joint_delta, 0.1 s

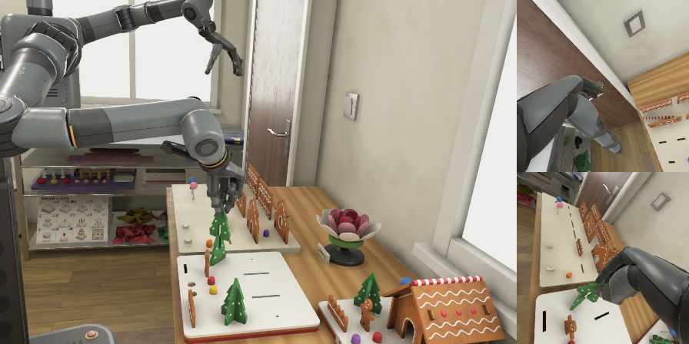R joints -31 57 32 110 94 -69 -47, 382 -511 160, 4 4 -100, 81 58 6, 1, tips 17 36 123, 24 54 124, 6 53 125, -14 43 57. L joints 98 54 -70 88 -104 80 -124, 606 36 428, 0 0 -100, -100 0 0, 96, tips 17 13 122, 29 -106 123, 6 -107 125, -18 -107 121. Torso joints 770. Base. Camera 28 -1312 513, 46 84 -29, 88 -46 8

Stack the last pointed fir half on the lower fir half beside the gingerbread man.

R500496495498497504496499t501509498i500496499m500495498r500500500 B500500500
